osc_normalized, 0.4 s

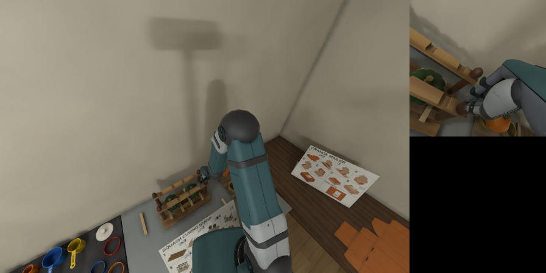R 464 131 256, -7 -3 -100, 96 28 -8, 0, tips 15 39 125, 24 52 126, 6 52 126. Base. Camera 23 167 1033, 73 -6 -68, -8 -100 0

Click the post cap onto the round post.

[0.002, 0.001, -0.041, 0.000, 0.000, 0.000, 1.00, 0.007, 0.042, -0.017, -0.011, -0.028, -0.011, 0.000, -0.021, -0.011, 0.000, 0.000, 0.000]
